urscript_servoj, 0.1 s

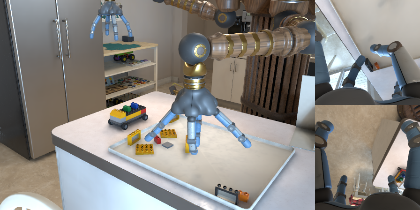R joints 50 106 -84 83 105 -98 -56, 752 -349 1233, 0 0 -100, 0 100 0, 195, tips 0 -110 179, 109 0 179, 0 109 179, -109 0 179. L joints 61 90 -92 65 89 -91 58, 741 633 1029, -5 3 -100, -59 -81 1, 25, tips 0 23 179, 142 0 161, 0 -22 179, -146 0 158. Torso joints 347. Base. Camera 1128 1309 1439, -35 -87 -35, -93 37 1
servoj([0.8811, 1.8532, -1.4677, 1.4424, 1.8383, -1.7029, -0.9767]) # right
rq_move(0) # right
set_thumb([0.000, -0.110, 0.179]) # right
set_index([0.109, 0.000, 0.179]) # right
set_middle([0.000, 0.109, 0.179]) # right
set_ring([-0.109, 0.000, 0.179]) # right
servoj([1.0594, 1.5755, -1.6002, 1.1276, 1.5603, -1.5965, 1.0046]) # left
rq_move(222) # left
set_thumb([0.000, 0.023, 0.179]) # left
set_index([0.142, 0.000, 0.161]) # left
set_middle([0.000, -0.022, 0.179]) # left
set_ring([-0.146, 0.000, 0.158]) # left
set_torso([0.347])
set_base([0.000, 0.000, 0.0000])

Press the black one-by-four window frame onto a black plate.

servoj([0.8800, 1.8546, -1.4672, 1.4401, 1.8391, -1.7046, -0.9776]) # right
servoj([1.1019, 1.5766, -1.6038, 1.0640, 1.5695, -1.5698, 0.7766]) # left
set_index([0.147, 0.000, 0.157]) # left
set_torso([0.346])
set_base([0.000, 0.000, 0.0003])
